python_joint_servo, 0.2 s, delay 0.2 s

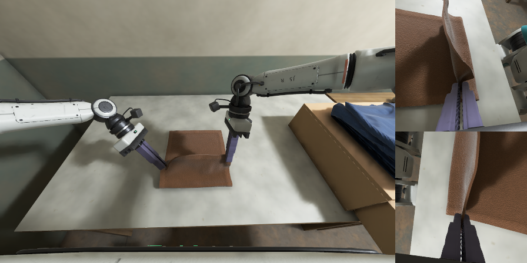R joints 105 24 -124 87 -50 75 -43, 401 -117 894, -40 8 -92, 92 2 -39, 3. L joints 94 51 -117 98 136 -60 -57, 382 136 878, -31 -58 -75, -92 -1 39, 6. Torso joints 365. Base. Head 0 49. Camera 148 0 1332, 66 0 -75, 0 -100 0
right.servo_j([1.839, 0.415, -2.161, 1.525, -0.880, 1.311, -0.749])
right.gripper.move(0.003)
left.servo_j([1.643, 0.891, -2.049, 1.709, 2.368, -1.050, -1.003])
left.gripper.move(0.006)
torso.move(0.365)
base.move(0.000, 0.000, 0.000)
head.move(-0.001, 0.850)

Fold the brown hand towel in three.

right.servo_j([1.691, 0.303, -2.150, 1.213, -0.820, 1.452, -0.895])
right.gripper.move(0.001)
left.servo_j([1.542, 0.775, -2.014, 1.479, 2.452, -1.178, -1.061])
left.gripper.move(0.007)
